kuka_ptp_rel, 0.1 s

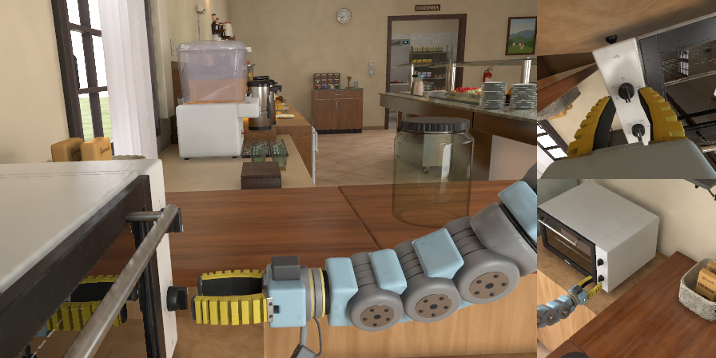R joints -17 7 14 5 6 15 22, 782 -128 22, 100 1 0, -1 100 0, 41. Torso joints 468. Camera 693 406 303, -1 -97 -23, -100 1 -3

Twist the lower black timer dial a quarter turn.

PTP_REL {A1 -1.10, A2 0.56, A3 0.28, A4 -0.90, A5 0.09, A6 0.55, A7 0.15}
GRIP(26.1)
